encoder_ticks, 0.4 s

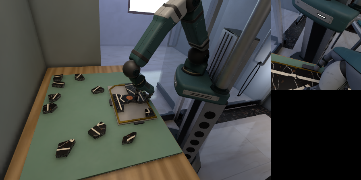R joints -46 35 110 69 -141, 319 225 46, 24 -30 -92, -95 -26 -16, 31, tips 15 15 124, 15 78 126, 6 43 73. Torso joints 629. Base. Camera 261 866 515, 13 -82 -56, -97 -23 11
1519,2442,3305,2828,449,31,15,15,124,15,78,126,6,43,73,629,0,0,2048

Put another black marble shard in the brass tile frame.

1534,2418,3269,2846,526,41,15,7,124,15,86,126,6,43,74,629,0,0,2048
